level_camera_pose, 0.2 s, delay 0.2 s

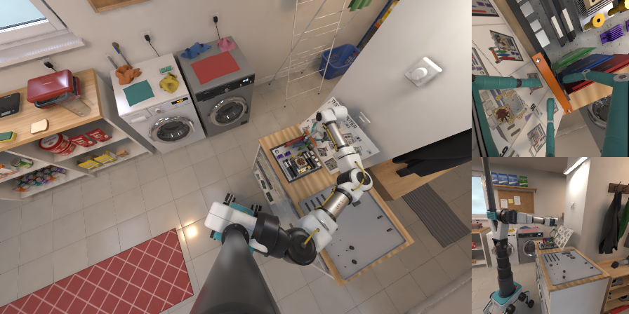R 518 986 513, -3 100 1, -82 -3 58, 45, tips 0 -27 168, 29 17 177, -23 13 167. Base. Camera 1065, 0 93 36, 100 1 0
R630747378497600501418497558045t500500500i500500500m500500500 B500500500

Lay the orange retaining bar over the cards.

R630744378497600501418497558042i495497491
